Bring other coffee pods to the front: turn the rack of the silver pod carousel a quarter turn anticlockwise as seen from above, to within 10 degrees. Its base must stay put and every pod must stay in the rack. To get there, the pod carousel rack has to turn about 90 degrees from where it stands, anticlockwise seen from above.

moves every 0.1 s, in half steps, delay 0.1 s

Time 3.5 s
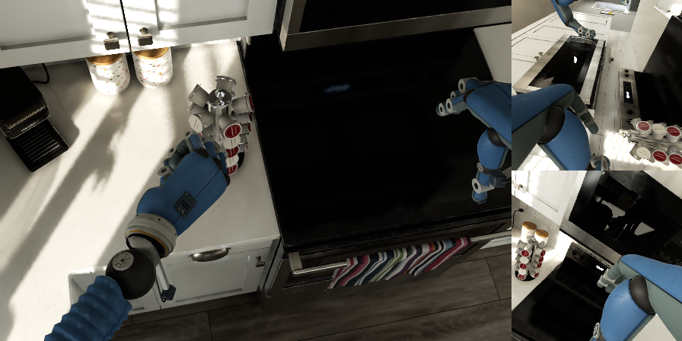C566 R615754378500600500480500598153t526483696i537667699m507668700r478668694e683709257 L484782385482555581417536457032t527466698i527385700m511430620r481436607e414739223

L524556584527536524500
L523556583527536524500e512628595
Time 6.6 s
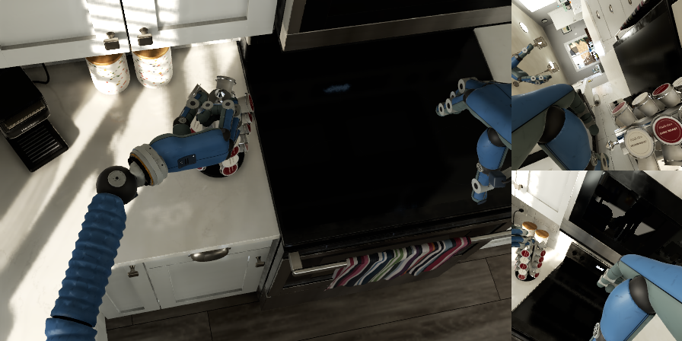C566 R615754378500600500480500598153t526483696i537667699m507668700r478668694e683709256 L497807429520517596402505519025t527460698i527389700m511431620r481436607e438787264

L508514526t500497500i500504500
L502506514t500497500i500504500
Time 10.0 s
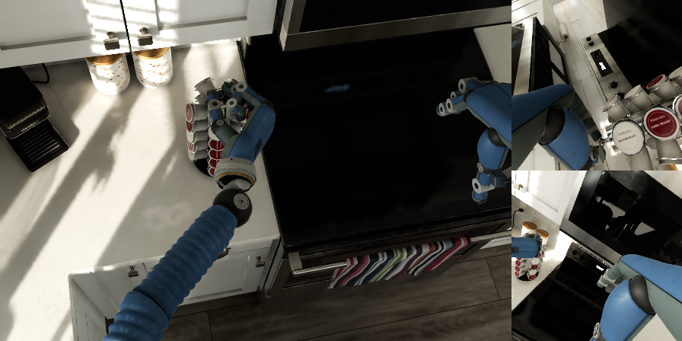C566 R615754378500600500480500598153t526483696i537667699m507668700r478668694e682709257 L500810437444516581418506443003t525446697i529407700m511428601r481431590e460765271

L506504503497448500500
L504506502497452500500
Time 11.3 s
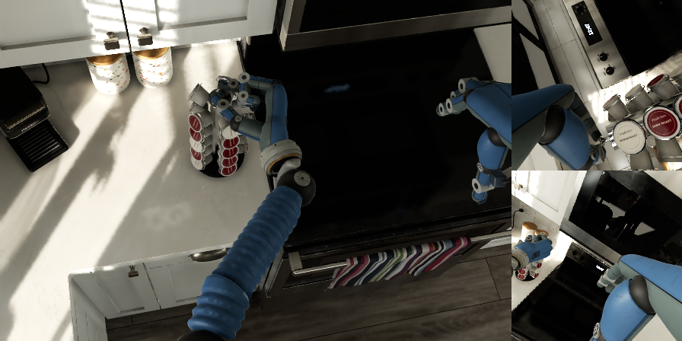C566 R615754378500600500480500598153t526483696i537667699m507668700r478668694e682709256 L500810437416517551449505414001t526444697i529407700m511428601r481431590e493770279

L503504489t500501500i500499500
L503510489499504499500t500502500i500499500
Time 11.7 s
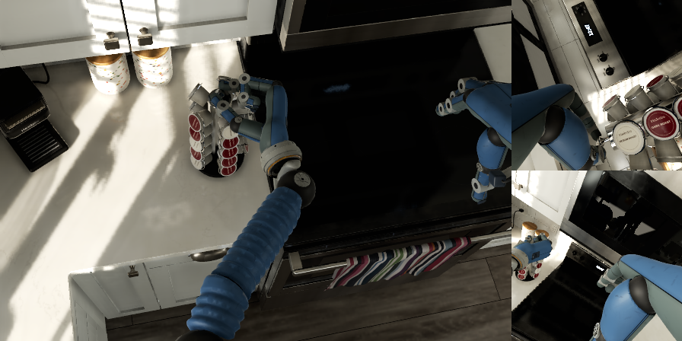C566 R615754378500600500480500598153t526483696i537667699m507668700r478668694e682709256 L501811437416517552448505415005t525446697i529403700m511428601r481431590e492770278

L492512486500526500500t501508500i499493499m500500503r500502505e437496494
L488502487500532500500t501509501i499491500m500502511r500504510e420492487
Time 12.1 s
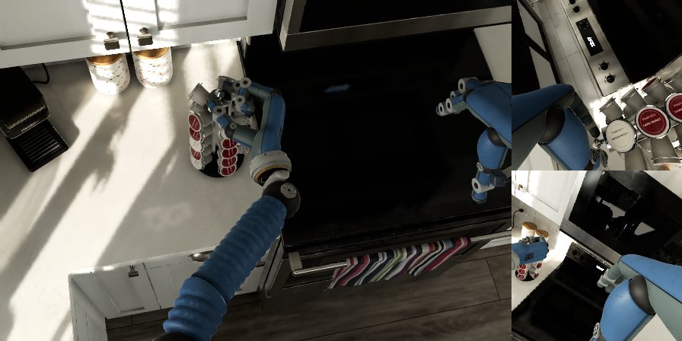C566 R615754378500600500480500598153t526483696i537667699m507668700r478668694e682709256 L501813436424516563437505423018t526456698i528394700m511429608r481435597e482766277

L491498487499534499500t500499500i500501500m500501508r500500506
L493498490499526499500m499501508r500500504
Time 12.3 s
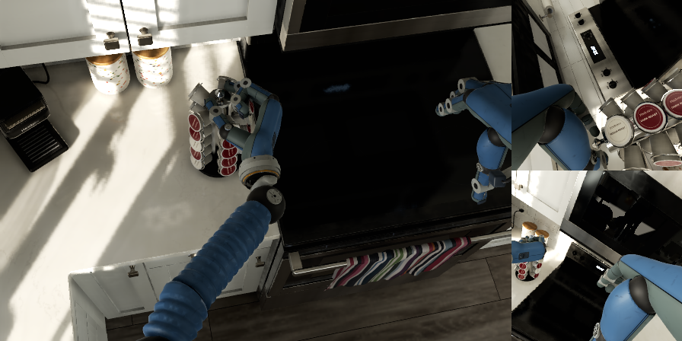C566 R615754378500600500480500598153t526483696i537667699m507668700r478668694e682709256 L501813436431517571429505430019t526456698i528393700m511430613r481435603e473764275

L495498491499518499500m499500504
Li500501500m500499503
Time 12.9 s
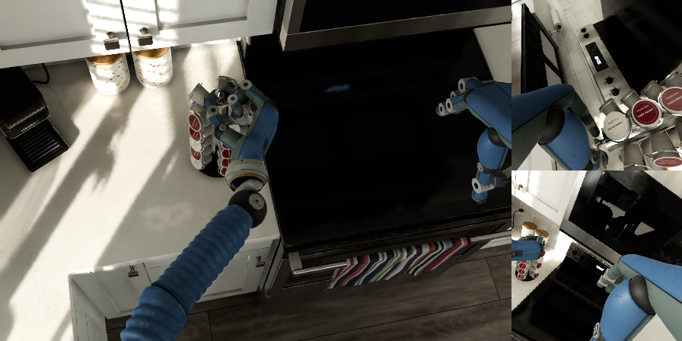C566 R615754378500600500480500598153t526483696i537667699m507668700r478668694e682709256 L500813436439517577422505437018t526456698i528394700m511430620r481436606e465763272

hold
L496498496
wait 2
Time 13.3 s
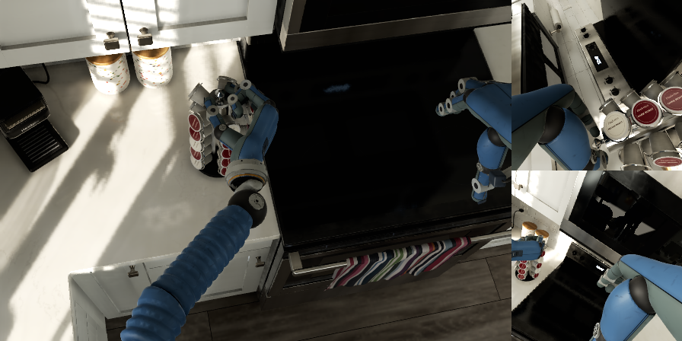C566 R615754378500600500480500598153t526483696i537667699m507668700r478668694e682709256 L500813436439517577422505437018t526456698i528394700m511430620r481436606e465763272

Lt500496500i500505500
hold
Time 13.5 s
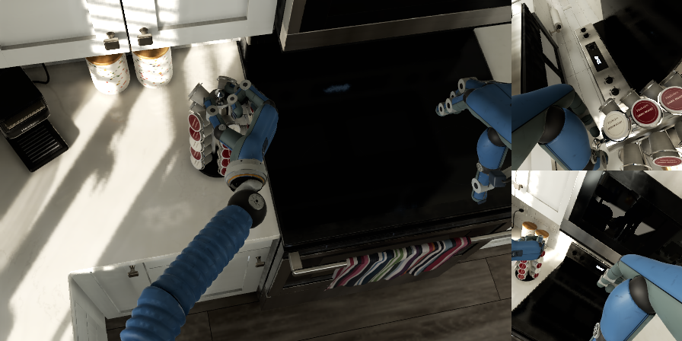C566 R615754378500600500480500598153t526483696i537667699m507668700r478668694e682709256 L500813436439517577422505437018t526456698i528394700m511430620r481436606e464763272

Lt500496500i500505500
Lt500496500i501505500
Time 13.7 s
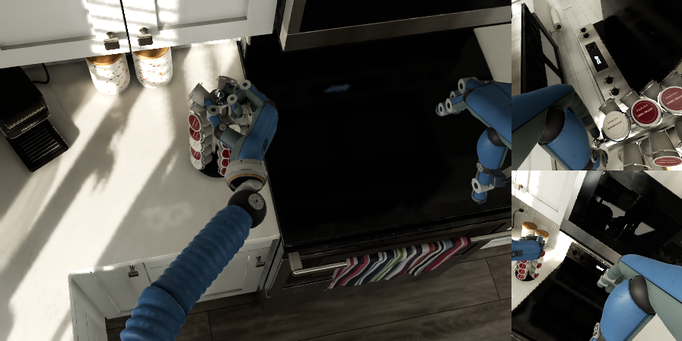C566 R615754378500600500480500598153t526483696i537667699m507668700r478668694e682709256 L500813436439517577422505437013t527453698i528398700m511430620r481436607e464763272

Li501505500
Lt500497500i500501500
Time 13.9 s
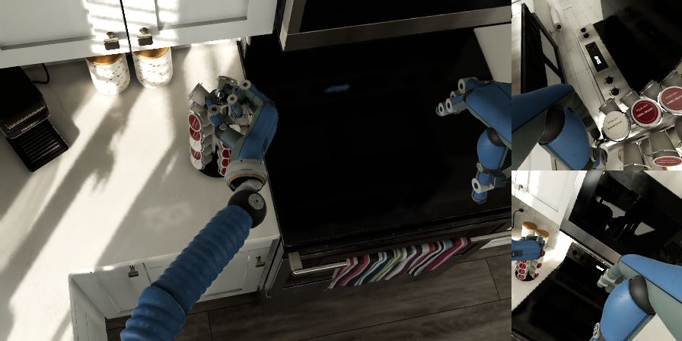C566 R615754378500600500480500598153t526483696i537667699m507668700r478668694e682709256 L500813436439517577422505437010t527451698i529400700m511430620r481436607e464763272

Lt500496500
hold
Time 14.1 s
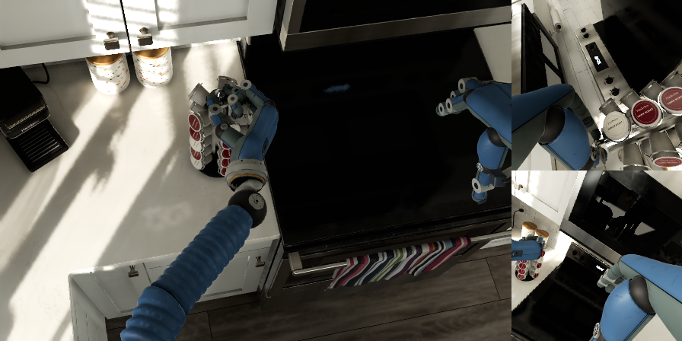C566 R615754378500600500480500598153t526483696i537667699m507668700r478668694e682709256 L500813436439517577422505437007t527449698i529401700m511430620r481436607e464763272

Lt499500500
Lt500498499i501506498m500501499r500500499
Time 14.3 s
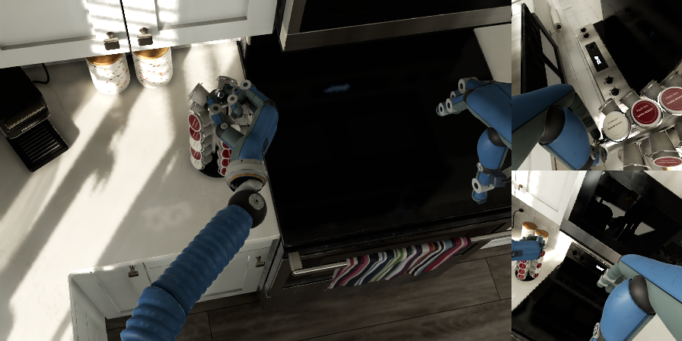C566 R615754378500600500480500598153t526483696i537667699m507668700r478668694e682709256 L500813436439517577422505437006t527447698i529400700m511429620r481436607e464763272

Lt500494498i501511497m500501495r500500495
Lt500495498i501508498
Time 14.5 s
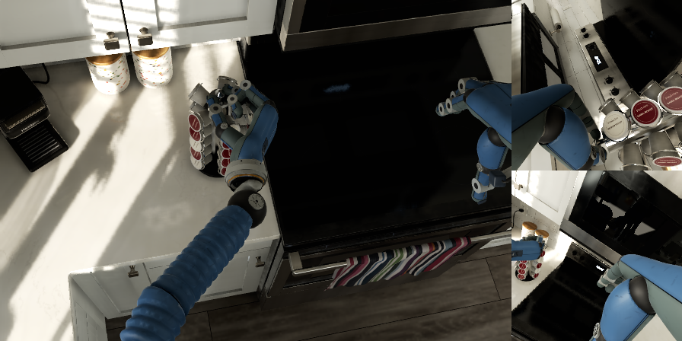C566 R615754378500600500480500598153t526483696i537667699m507668700r478668694e682709256 L500813436439517577422505437005t527447698i529402700m511430619r481436606e464763272

Lt500494498i501508498m500501495r500500495
L499498496500494500500t501492498i502509498m500500495r500500495
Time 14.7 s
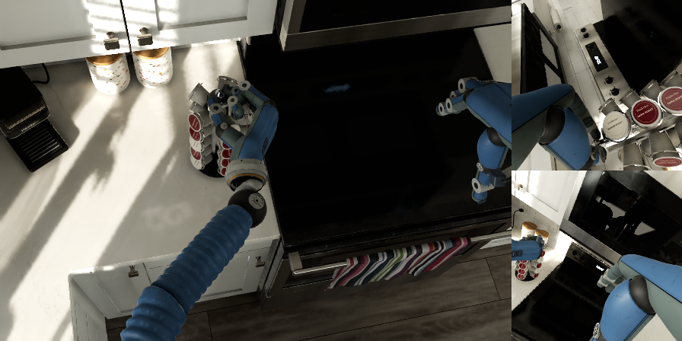C566 R615754378500600500480500598153t526483696i537667699m507668700r478668694e682709256 L500813436439517577422505437004t527447697i529402700m511430615r482436602e464763272

L500498497500486500500t501491498i502511497m500500495r500499495
L503498500500476500500t501490498i502512497m500500495r500499496
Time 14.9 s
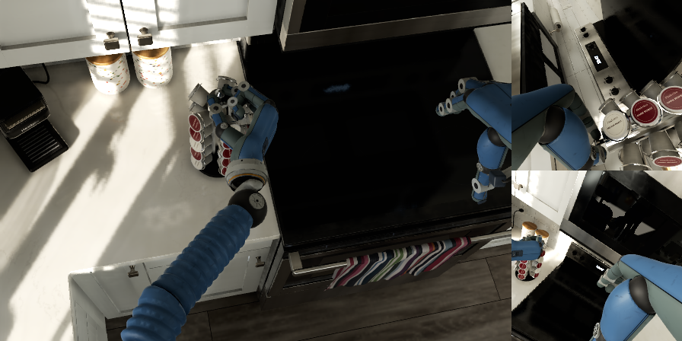C566 R615754378500600500480500598153t526483696i537667699m507668700r478668694e682709256 L500813436438517576423505436004t527446697i529402700m511430612r482435598e465763272

L506498503500466500500t501489497i502514496m500500495r500499496
L507498504500460500500t501488497i502515496m500500495r500499496e620546535
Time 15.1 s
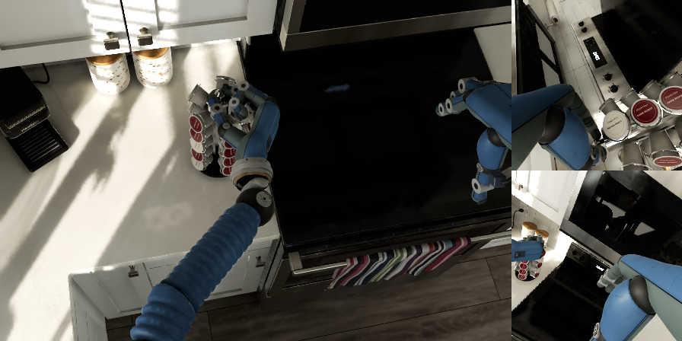C566 R615754378500600500480500598153t526483696i537667699m507668700r478668694e682709256 L500813436433517572427505432003t527446697i529403700m511430609r481435596e469763273

L507498504500458500500m500500495r500499496
L504498502500462500500t501487496i502514496m500499496r500498497
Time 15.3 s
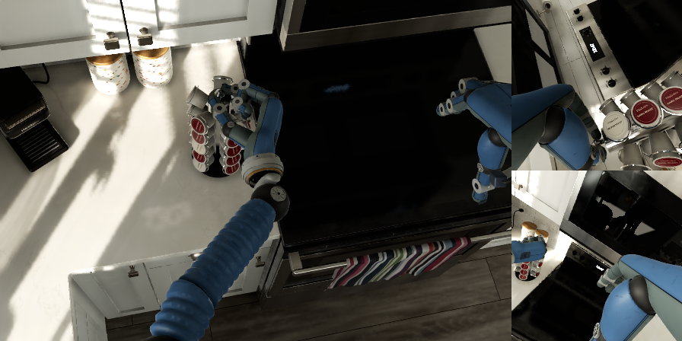C566 R615754378500600500480500598153t526483696i537667699m507668700r478668694e682709256 L501813436426518564435505424003t527446697i529404700m511430606r481434593e476764275

L503498500500468500500m500499497r500498498
L500498497501478501500m500498498r500498498
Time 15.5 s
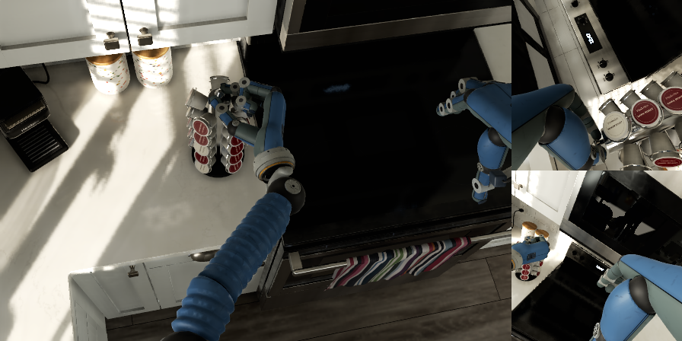C566 R615754378500600500480500598153t526483696i537667699m507668700r478668694e682709257 L501813436419518556444505417004t526446697i529404700m511429603r481433591e485767277

L499496496501486501500
hold
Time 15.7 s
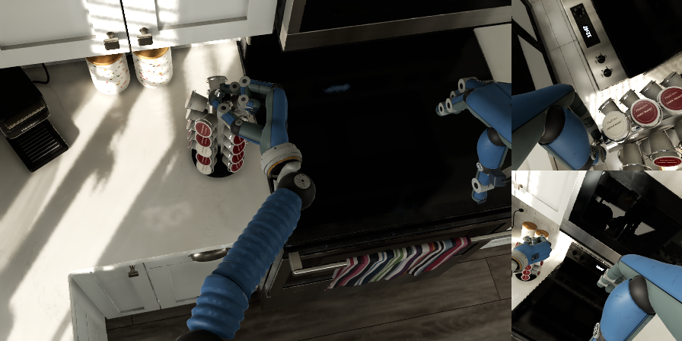C566 R615754378500600500480500598153t526483696i537667699m507668700r478668694e682709256 L501813436415518550450505414004t526445697i530403700m511428602r481431590e492770279

hold
hold
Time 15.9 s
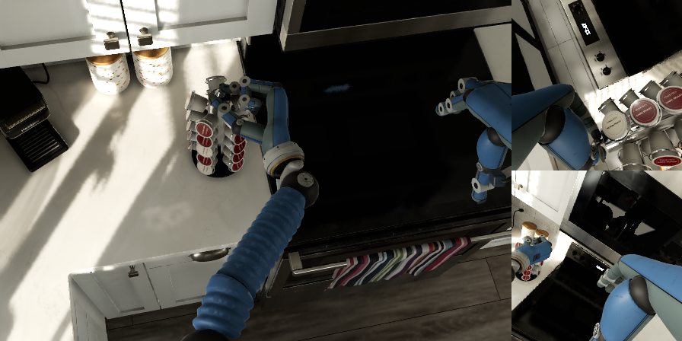C566 R615754378500600500480500598153t526483696i537667699m507668700r478668694e682709256 L501813436414517549451504413004t526445697i530403700m511428602r481431590e494772279

hold
Lt502489497i501512496
Lt501495499i500506499
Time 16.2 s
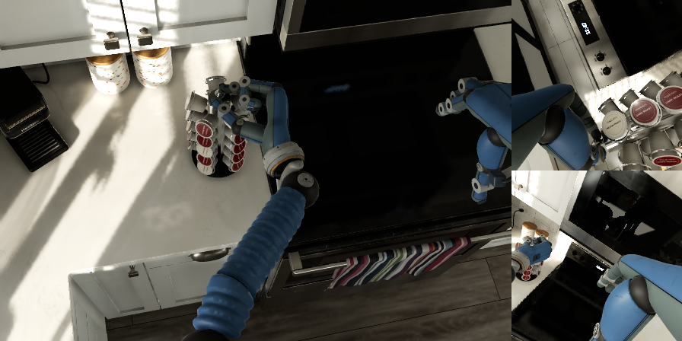C566 R615754378500600500480500598153t526483696i537667699m507668700r478668694e682709256 L501813436414517549451505413004t526445697i530403700m511428602r481431590e495772279

Lt500501500i501500500
Lt500502500i500499500
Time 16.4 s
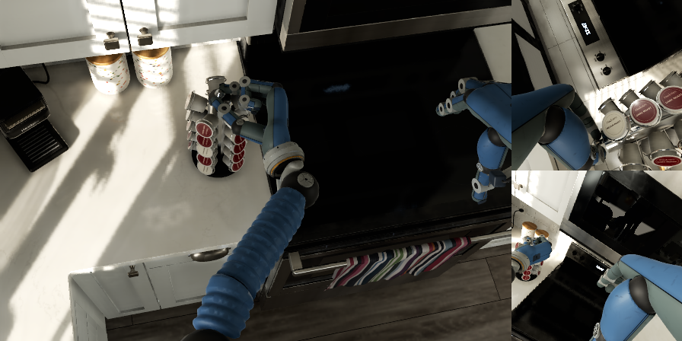C566 R615754378500600500480500598153t526483696i537667699m507668700r478668694e682709256 L501813436414517549451505413004t526445697i529403700m511428602r481431590e495772279

Lt500503500i500498500
L497496494t500504500i499497500
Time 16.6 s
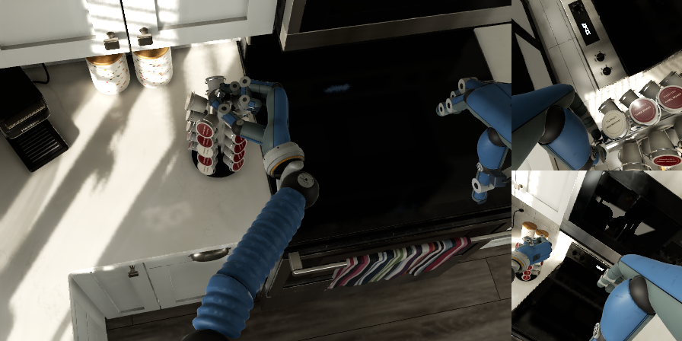C566 R615754378500600500480500598153t526483696i537667699m507668700r478668694e682709256 L501813436414517549451505413006t526447697i530401701m511428602r481431590e494772279

Lt500510500i498490499m500500503r500502505
Lt501512501i498486499m500499507r500504510
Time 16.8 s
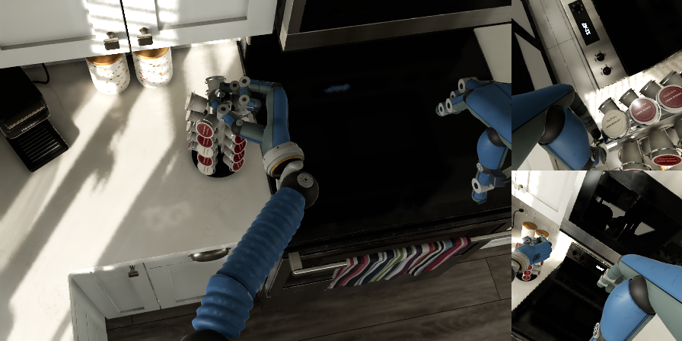C566 R615754378500600500480500598153t526483696i537667699m507668700r478668694e682709256 L501813436414517549451505413009t526449697i529400701m511428602r481431590e494772279

Lt501510501i499490500m500501507r500503512
Li499496500m499502512r500501509
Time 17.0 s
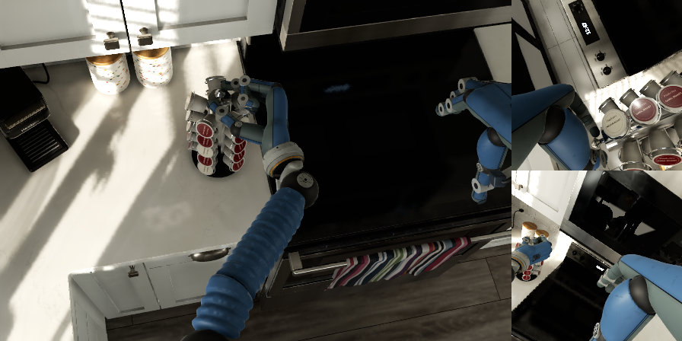C566 R615754378500600500480500598153t526483696i537667699m507668700r478668694e682709256 L501813436414517549451505413021t526456697i528391700m511428605r481434595e494772279

Li500501500r500500506
Lt500501500m499498505r500500504
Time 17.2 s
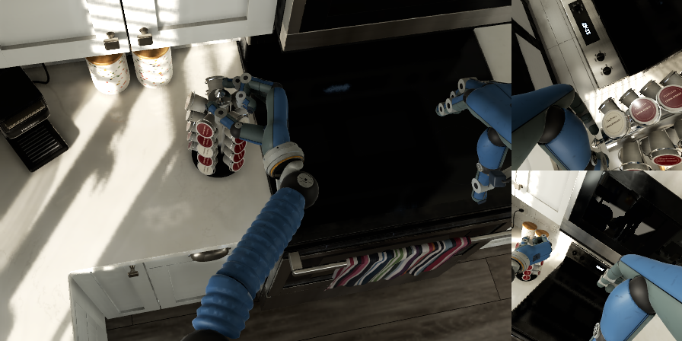C566 R615754378500600500480500598153t526483696i537667699m507668700r478668694e682709256 L501813436414517549451505413027t526461698i527387700m511429611r481435602e495772279

Li500501500m500500504
L502494490m500500503
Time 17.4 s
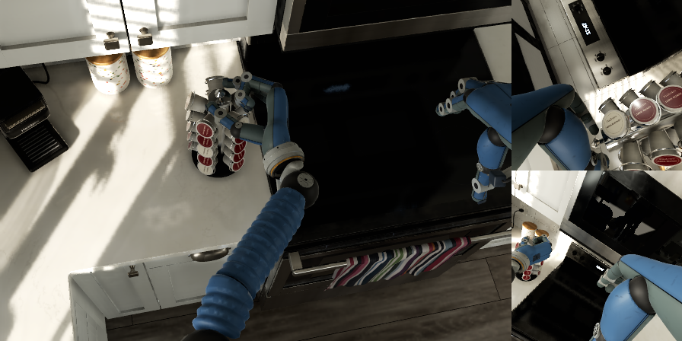C566 R615754378500600500480500598153t526483696i537667699m507668700r478668694e682709256 L501813436414517549451505413027t526461698i528387700m510430616r481435605e495772279

L509488486
L521482478m500500501
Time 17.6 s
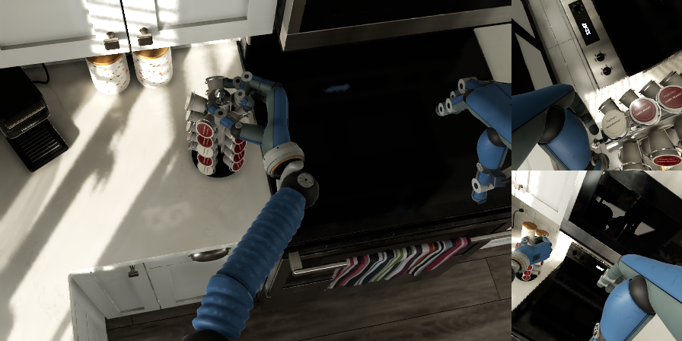C566 R615754378500600500480500598153t526483696i537667699m507668700r478668694e682709256 L501813436414517549451505413027t526461698i528387700m511430618r481435606e495772279

L534476469m500500501
L545472455
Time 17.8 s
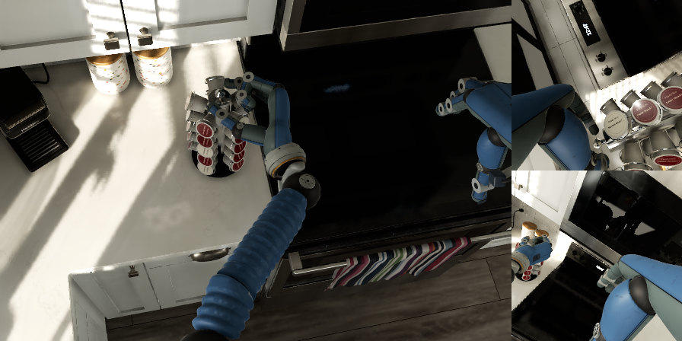C566 R615754378500600500480500598153t526483696i537667699m507668700r478668694e682709256 L502812435415517549451505413027t526461698i528387700m511430619r481435606e494770279

L553466440
L558464424e509466492
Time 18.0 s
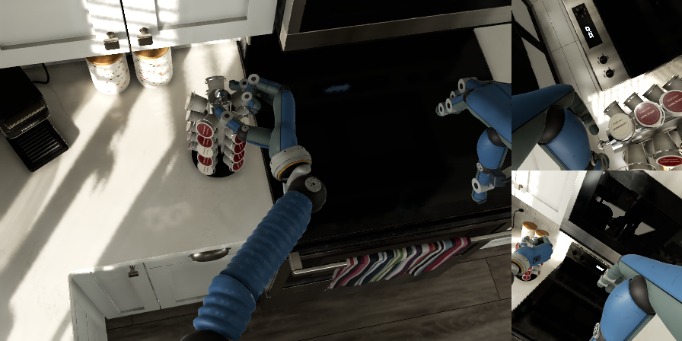C566 R615754378500600500480500598153t526483696i537667699m507668700r478668694e682709256 L506811433415517550451505413027t526462698i528387700m511430619r481435606e494768278

L558466413e505464490
L553470404
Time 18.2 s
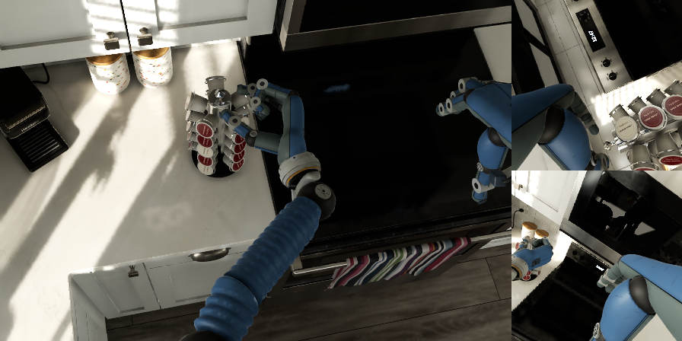C566 R615754378500600500480500598153t526483696i537667699m507668700r478668694e682709256 L511808428415517550450505414027t526462698i528388700m511430619r481435606e493763277

L547474401
L540480405
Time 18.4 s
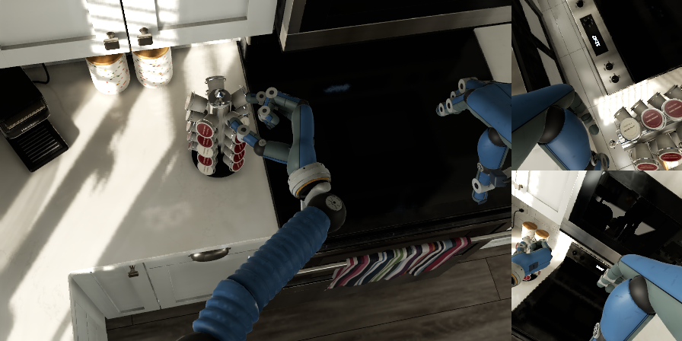C566 R615754378500600500480500598153t526483696i537667699m507668700r478668694e682709256 L515805421415517551450506414027t526462698i528388700m511430619r481435606e491758275

L531484416
L522490436e511492498
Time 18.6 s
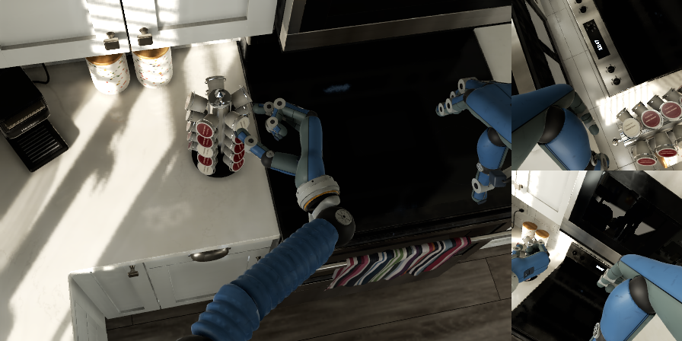C566 R615754378500600500480500598153t526483696i537667699m507668700r478668694e682709257 L519804413416517551449506414027t526462698i528388700m511430619r481435606e490753273

L514492454
L507496472
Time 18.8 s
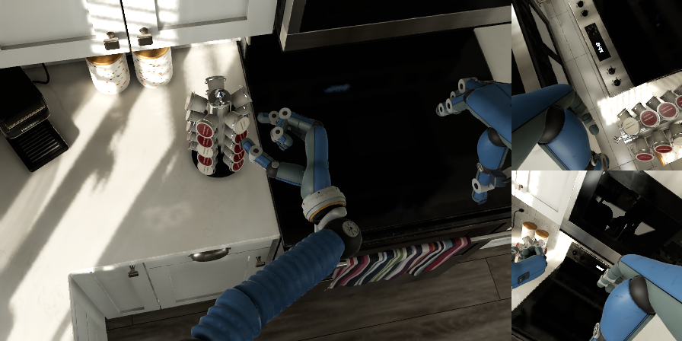C566 R615754378500600500480500598153t526483696i537667699m507668700r478668694e682709257 L521803407416517551449506414027t526462698i528388700m511430619r481435606e489750272

hold
hold
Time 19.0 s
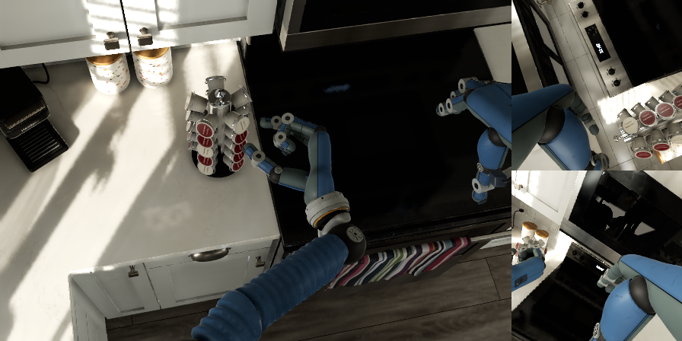C566 R615754378500600500480500598153t526483696i537667699m507668700r478668694e682709257 L522803405415517550450505414027t526462698i528388700m511430619r481435606e489749272

hold
hold
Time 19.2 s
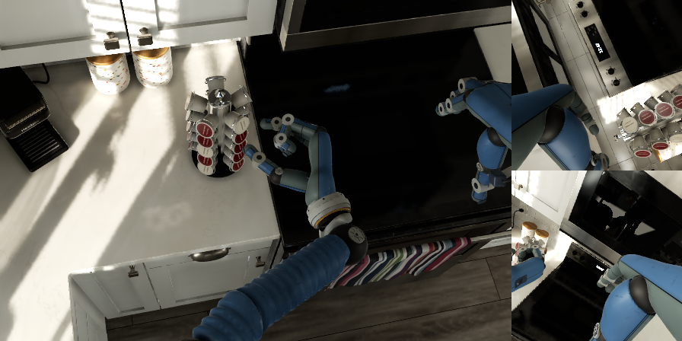C566 R615754378500600500480500598153t526483696i537667699m507668700r478668694e682709257 L522803404415517549451505413027t526462698i528388700m511430619r481435606e489749272

hold
hold
